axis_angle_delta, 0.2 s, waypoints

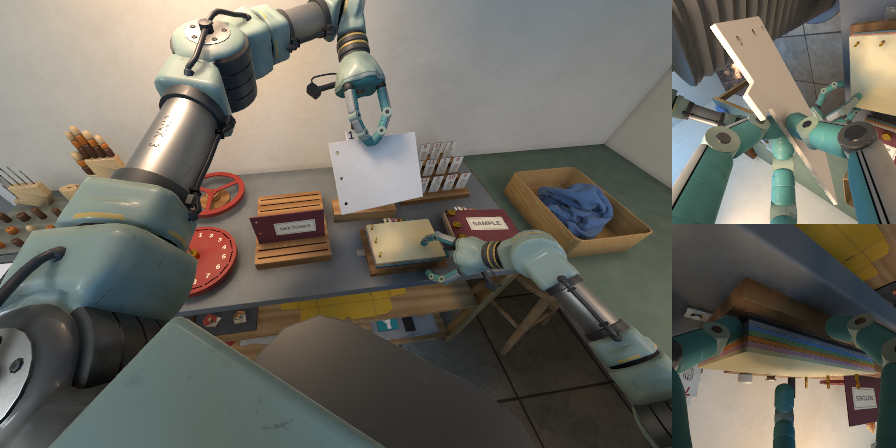R 565 -13 46, 20 64 -74, -74 60 31, 74, tips 0 -45 147, 39 22 147, -38 22 146. L 528 189 357, -49 -48 -73, 42 60 -68, 0, tips 0 10 145, 4 -4 145, -5 -4 145. Base. Head 28 48. Camera 97 37 623, 58 31 -75, 46 -89 0

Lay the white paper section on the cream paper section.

right position: -0.6 -1.3 1.5; rotation: -0.01 -1.00 0.00 2.6; gripper: 7.2; thumb: 0.0 0.3 0.0; index: 0.0 0.0 0.0; middle: 0.0 0.0 0.0
left position: 0.0 0.0 0.0; rotation: -0.95 0.24 0.21 0.1; gripper: 3.4; thumb: 0.0 -2.7 -1.9; index: -3.0 1.9 -3.1; middle: 3.1 1.9 -3.0
base: 0.0 0.0 0.0
head: -0.1 0.0
